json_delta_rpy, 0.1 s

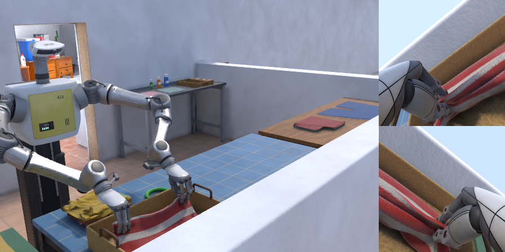R 811 -101 95, 22 0 -98, 98 0 22, 2, tips 16 37 136, 26 55 136, 2 55 136, -12 51 131. L 811 185 95, 22 0 -98, -98 0 -22, 0, tips 17 -40 135, 26 -55 136, 4 -54 136, -11 -52 131. Base. Camera 1817 -759 810, -68 68 -28, 71 70 -3

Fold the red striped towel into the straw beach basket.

{"right": {"position": {"x": -5.9, "y": 0.1, "z": -6.5}, "rotation": {"roll": 0.1, "pitch": 1.1, "yaw": 0.1}, "grip": 0.00}, "left": {"position": {"x": -5.4, "y": -0.3, "z": -7.0}, "rotation": {"roll": -0.4, "pitch": 1.0, "yaw": 0.0}}}
